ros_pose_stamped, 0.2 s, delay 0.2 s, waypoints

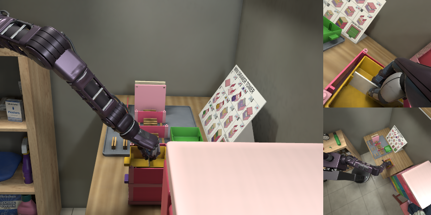R 181 -651 906, 15 -1 -99, 47 -88 8, 0, tips 13 31 104, 20 43 106, 6 44 105, -8 35 49, -18 35 44. Base. Camera -672 -1099 1525, 82 40 -42, 46 -89 5
pose: {position: {x: 0.1810, y: -0.6511, z: 0.9060}, orientation: {x: 0.967, y: 0.244, z: 0.070, w: 0.024}}
gripper: {position: 0.0000}
thumb: {thumb_x: 0.0133, thumb_y: 0.0312, thumb_z: 0.1042}
index: {index_x: 0.0198, index_y: 0.0427, index_z: 0.1056}
middle: {middle_x: 0.0057, middle_y: 0.0436, middle_z: 0.1048}
ring: {ring_x: -0.0081, ring_y: 0.0353, ring_z: 0.0486}
little: {little_x: -0.0182, little_y: 0.0349, little_z: 0.0439}
base: {forward: 0.0000, left: 0.0000, turn_left: 0.000}

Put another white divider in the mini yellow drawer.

pose: {position: {x: 0.1808, y: -0.6509, z: 0.9052}, orientation: {x: 0.967, y: 0.244, z: 0.069, w: 0.023}}
thumb: {thumb_x: 0.0132, thumb_y: 0.0291, thumb_z: 0.1042}
index: {index_x: 0.0199, index_y: 0.0448, index_z: 0.1056}
middle: {middle_x: 0.0056, middle_y: 0.0457, middle_z: 0.1048}
ring: {ring_x: -0.0082, ring_y: 0.0345, ring_z: 0.0492}
little: {little_x: -0.0178, little_y: 0.0340, little_z: 0.0448}
base: {forward: -0.0005, left: 0.0006, turn_left: 0.000}
